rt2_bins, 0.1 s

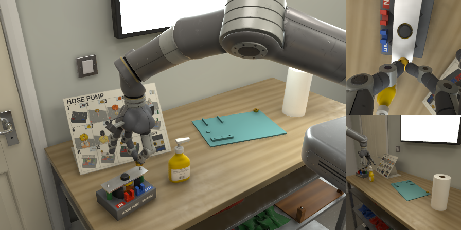R 487 454 967, 0 0 -100, 94 34 0, 1, tips 0 -11 175, 30 95 176, 0 14 178, -30 107 171. Base. Camera -307 716 1535, 80 -38 -46, -44 -90 -1

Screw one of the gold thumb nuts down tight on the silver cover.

0 127 128 126 128 128 128 255 128 128 128 128 128 128 128 128 128 128 128 128 128 128 128
